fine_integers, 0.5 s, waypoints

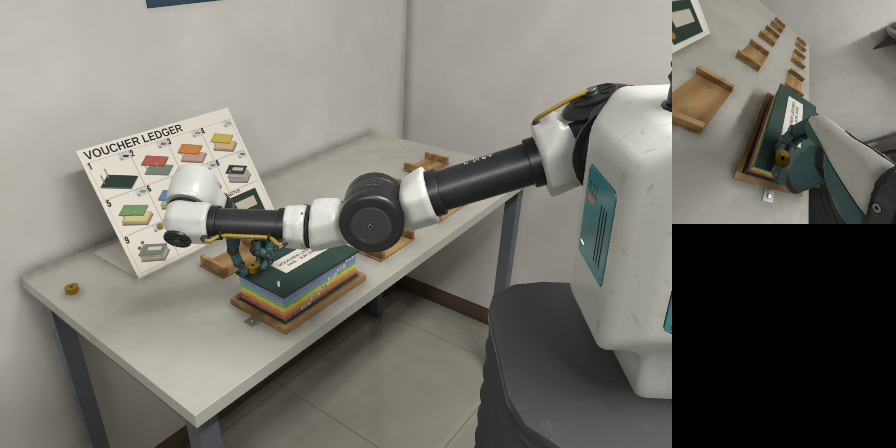R 568 -346 94, 1 -1 -100, -71 -71 0, 20, tips 15 29 124, 24 64 125, 6 64 125, -11 43 56, -22 42 51. Base. Camera 295 556 651, 11 -89 -45, -99 -11 -2
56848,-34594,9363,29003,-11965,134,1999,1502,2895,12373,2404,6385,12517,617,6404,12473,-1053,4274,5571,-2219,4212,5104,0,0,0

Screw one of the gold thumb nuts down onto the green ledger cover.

56848,-34614,9383,30348,-8275,45,2778,1438,2485,12310,2411,6829,12501,661,6826,12470,-983,4220,5626,-2177,4216,5116,70,-63,1
